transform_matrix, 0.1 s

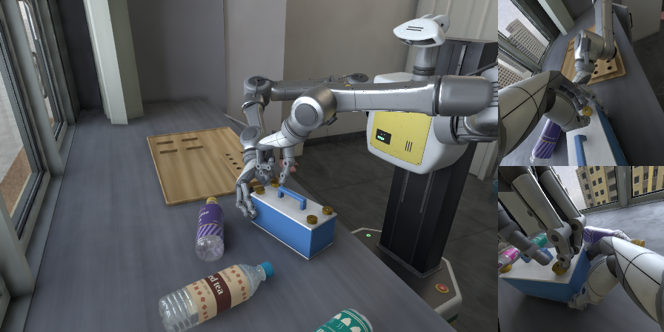R 673 61 40, -17 80 -57, 98 20 0, 84, tips 10 1 134, 27 105 137, 9 99 136, -11 46 60. L 648 60 121, 0 1 -100, -30 95 1, 25, tips 15 -30 135, 26 -71 135, 7 -71 135, -11 -44 71. Base. Camera 1076 702 521, -43 -79 -43, -88 48 0
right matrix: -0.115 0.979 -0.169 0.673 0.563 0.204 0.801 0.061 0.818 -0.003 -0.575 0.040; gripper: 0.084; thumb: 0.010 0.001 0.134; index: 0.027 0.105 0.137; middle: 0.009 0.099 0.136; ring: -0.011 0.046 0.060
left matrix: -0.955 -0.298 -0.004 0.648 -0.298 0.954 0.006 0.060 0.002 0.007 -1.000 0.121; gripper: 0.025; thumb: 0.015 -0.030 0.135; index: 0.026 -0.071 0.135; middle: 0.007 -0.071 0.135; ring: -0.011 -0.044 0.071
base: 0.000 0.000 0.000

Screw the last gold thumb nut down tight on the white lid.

right matrix: -0.120 0.979 -0.165 0.673 0.563 0.204 0.801 0.061 0.818 0.003 -0.575 0.040; gripper: 0.070; thumb: 0.004 0.032 0.133; index: 0.027 0.100 0.138; middle: 0.007 0.077 0.133
left matrix: -0.788 -0.615 0.002 0.648 -0.615 0.788 0.000 0.059 -0.002 -0.001 -1.000 0.122; gripper: 0.024; thumb: 0.015 -0.031 0.134; ring: -0.011 -0.043 0.071
base: 0.000 0.000 0.001
